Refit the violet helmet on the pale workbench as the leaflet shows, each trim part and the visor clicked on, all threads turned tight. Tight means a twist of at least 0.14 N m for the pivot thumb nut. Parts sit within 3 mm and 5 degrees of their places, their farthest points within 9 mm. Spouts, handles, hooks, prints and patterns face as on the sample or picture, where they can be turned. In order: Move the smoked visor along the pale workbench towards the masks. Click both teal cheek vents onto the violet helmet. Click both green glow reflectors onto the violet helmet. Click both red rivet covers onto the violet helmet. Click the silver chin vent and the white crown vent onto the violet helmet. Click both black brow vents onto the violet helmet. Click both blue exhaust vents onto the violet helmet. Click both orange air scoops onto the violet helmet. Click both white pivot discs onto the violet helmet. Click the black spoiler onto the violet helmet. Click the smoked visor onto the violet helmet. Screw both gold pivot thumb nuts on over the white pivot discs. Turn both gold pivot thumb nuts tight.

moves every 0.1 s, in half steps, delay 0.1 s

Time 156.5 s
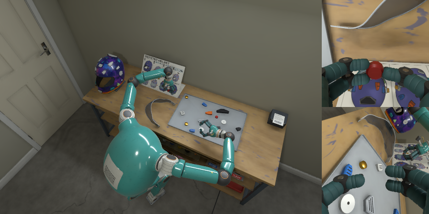C551 R557821458425532557505416554028t500477629i512521631m488522631e574799351 L496827556500600500412501547016t500518629i512484631m488485630e427781541

R500500500 B507484570
B507485565
B506486557
B504488549
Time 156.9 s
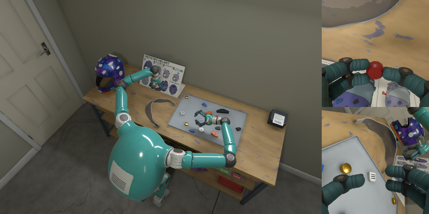C551 R549821478414532540494416554028t500477629i512521631m488522631e589799378 L469827561500600500404501528016t500518629i512484631m488485630e404781532

B503491540
B503494529
B502496517
hold
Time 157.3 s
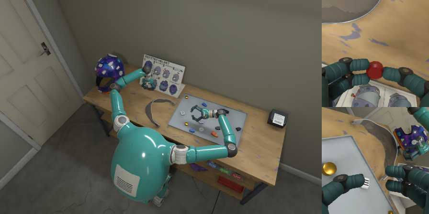C551 R543821488411532531488416553028t500477629i512521631m488522631e594799395 L455827562501600500401501517016t500518629i512484631m488485630e392781524

hold
hold
hold
hold
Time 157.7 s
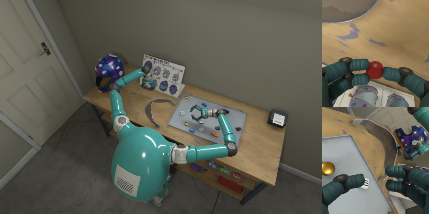C551 R543821488410532530488416553028t500477629i512521631m488522631e595799396 L454827562500600500401500517016t500518629i512484631m488485630e391781524

hold
R502500499501500497500i500501500m500501500
R514506504504496486500t500499500i500502500
R530512509508492472500
R548518514513486456500m500501500
